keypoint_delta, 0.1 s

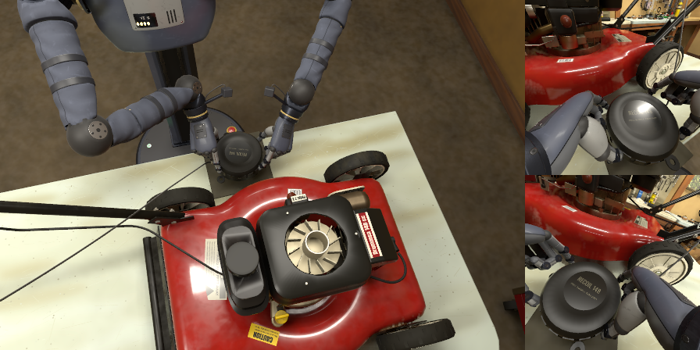R -78 1091 539, 32 95 -3, 5 -5 -100, 63, tips 4 -5 123, 11 101 124, 7 45 63, -10 43 56, -22 42 51. L 36 1090 550, -59 81 -6, -10 0 99, 55, tips 3 0 123, 11 -97 124, 6 -43 71, -10 -41 63, -21 -39 57. Camera 1183, 4 92 40, 100 -4 0

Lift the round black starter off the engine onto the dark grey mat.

R506529503502497486503499516t511517503i504479503m500500500r500500500l500500500 L492530501500498486495498516t511488502i504513502m500500500r500500500l500500500
